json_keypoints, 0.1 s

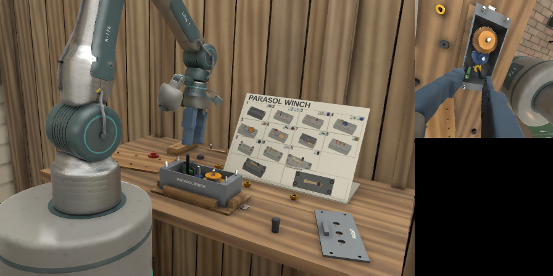R 369 25 160, -20 -5 -98, -96 -21 20, 40. Base. Camera -350 -740 465, 70 67 -27, 70 -72 4
{"arm": {"points": [393.3, 30.2, 277.3, 398.2, 31.0, 153.7, 340.8, 18.1, 166.0]}, "base": [0.0, 0.0, 0.000]}

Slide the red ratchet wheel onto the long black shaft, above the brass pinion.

{"arm": {"points": [394.4, 33.7, 276.3, 399.3, 34.5, 152.7, 341.9, 21.7, 165.0]}, "base": [0.1, 0.0, 0.000]}
